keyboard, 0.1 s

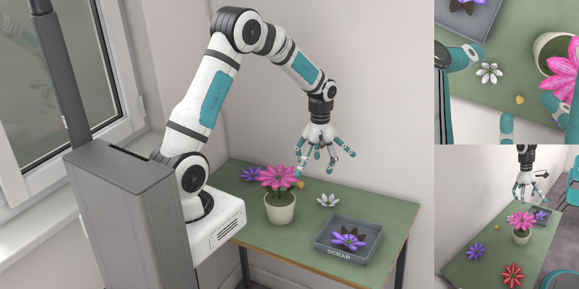R 233 782 1236, -6 100 -4, -48 1 88, 85, tips 0 -51 146, 111 -36 131, 30 41 147, -30 41 147, -113 -37 129. Base. Camera 1017, -6 48 88, 99 12 0

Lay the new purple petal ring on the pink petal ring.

> a12 r3 w19 e4
